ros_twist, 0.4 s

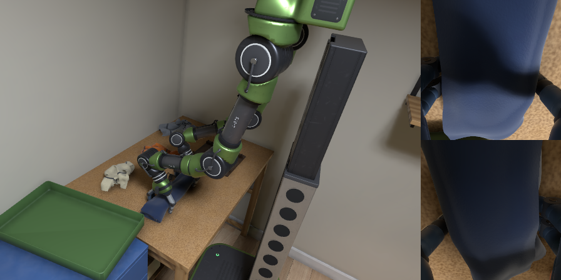R 371 -45 16, 1 0 -100, 99 -14 1, 75, tips 0 -45 146, 12 46 146, -12 47 147. L 392 159 16, 0 0 -100, -99 13 0, 79, tips 0 49 146, 12 -48 147, -12 -48 147. Base. Camera -36 956 939, 25 -81 -52, -92 -37 13

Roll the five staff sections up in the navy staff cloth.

right_twist: {linear: {x: 0.003, y: -0.001, z: 0.000}, angular: {x: 0.00, y: 0.00, z: 0.00}}
right_gripper: {position: 0.049}
right_thumb: {thumb_x: 0.000, thumb_y: 0.037, thumb_z: -0.004}
right_index: {index_x: 0.000, index_y: -0.024, index_z: -0.001}
right_middle: {middle_x: 0.000, middle_y: -0.023, middle_z: -0.002}
left_twist: {linear: {x: 0.003, y: -0.001, z: 0.000}, angular: {x: 0.00, y: 0.00, z: 0.00}}
left_gripper: {position: 0.038}
left_thumb: {thumb_x: 0.000, thumb_y: -0.032, thumb_z: -0.005}
left_index: {index_x: 0.000, index_y: 0.029, index_z: -0.003}
left_middle: {middle_x: 0.000, middle_y: 0.031, middle_z: -0.003}
cmd_vel: {linear: {x: 0.000, y: 0.000}, angular: {z: 0.000}}
